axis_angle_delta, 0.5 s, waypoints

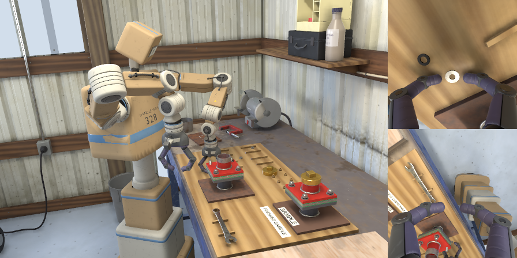R 301 -304 242, 0 1 -100, -100 0 0, 24, tips 0 -21 130, 0 20 130. L 291 140 14, 0 0 -100, 100 -1 0, 35, tips 0 26 130, 0 -25 131. Base. Camera 713 -1279 740, -32 89 -32, 95 31 -7

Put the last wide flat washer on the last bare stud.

right position: 0.0 0.0 -0.1; rotation: -0.41 0.38 0.83 0.6; gripper: 2.5; thumb: 0.0 0.0 0.0; index: 0.0 0.0 0.0
left position: 0.0 0.0 0.0; gripper: 1.9; thumb: 0.0 -0.7 0.0; index: 0.0 0.9 0.0
base: 0.0 0.0 -0.1
